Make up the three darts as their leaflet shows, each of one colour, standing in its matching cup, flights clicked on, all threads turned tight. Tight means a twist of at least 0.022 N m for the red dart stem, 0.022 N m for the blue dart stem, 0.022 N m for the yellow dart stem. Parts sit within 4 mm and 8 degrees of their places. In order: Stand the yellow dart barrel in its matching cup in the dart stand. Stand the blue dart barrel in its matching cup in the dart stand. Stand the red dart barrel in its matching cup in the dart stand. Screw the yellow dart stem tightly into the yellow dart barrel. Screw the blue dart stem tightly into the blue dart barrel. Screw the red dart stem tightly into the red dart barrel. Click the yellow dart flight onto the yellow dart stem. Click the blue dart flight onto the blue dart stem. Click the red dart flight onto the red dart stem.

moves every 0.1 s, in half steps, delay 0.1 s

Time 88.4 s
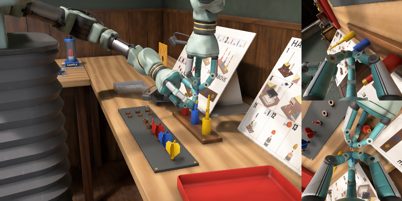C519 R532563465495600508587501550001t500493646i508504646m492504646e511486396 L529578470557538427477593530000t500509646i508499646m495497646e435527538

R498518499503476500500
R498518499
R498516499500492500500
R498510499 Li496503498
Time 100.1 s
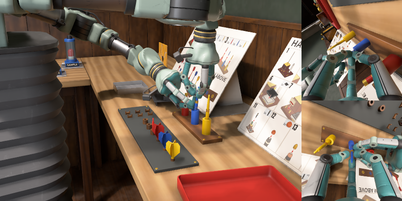C519 R532568465494599508480491597012t500485646i512507646m488507647e512502394 L529578469557538427478593530000t500509647i508499647m495497645e435527537

R498496499508338486500
R498498499508338486500
R498498499510338485500
R498498499510340488500
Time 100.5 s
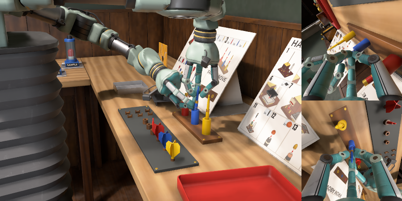C519 R532568465494599508412491547012t500485646i512507646m488507647e512498394 L529578469557538427478593530000t500509647i508499647m495497645e435527537

R498498496510338488500
R498498496510338488500
R500496497511338486500
R497496497511340486500
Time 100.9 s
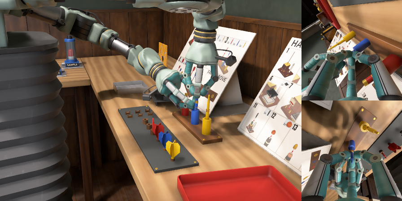C519 R532568465494599508407497463012t500485646i512507646m488507647e512495395 L529578469557538427478593530000t500509647i508499647m495497645e435527537

R498496499511340486500
R497498497510338488500
R498498499510338488500
R500498497508338486500
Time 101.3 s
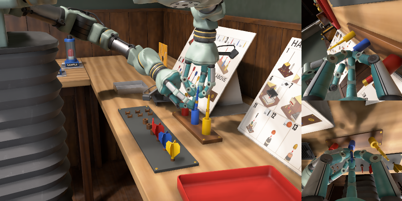C519 R532568465494599508469506405012t500485646i512507646m488507647e512493395 L529578469557538427478593530000t500509647i508499647m495497645e435527537

R500498497511338486500
R498496496511338486500
R497496497511338486500
R497496497510340488500
